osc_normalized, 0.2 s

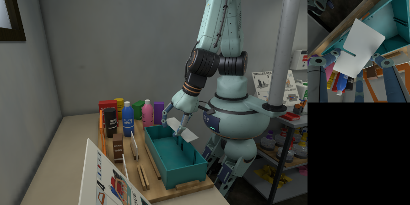R 381 203 158, 24 -23 -94, 90 42 12, 64, tips 0 -55 149, 26 18 151, -27 19 151. Base. Camera 616 726 455, -27 -90 -33, -96 29 0

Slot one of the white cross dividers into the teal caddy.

[-0.026, 0.046, -0.012, 0.060, 0.012, -0.229, 0.31, 0.000, 0.000, 0.000, 0.000, 0.000, 0.000, 0.000, 0.000, 0.000, 0.000, 0.000, 0.000]
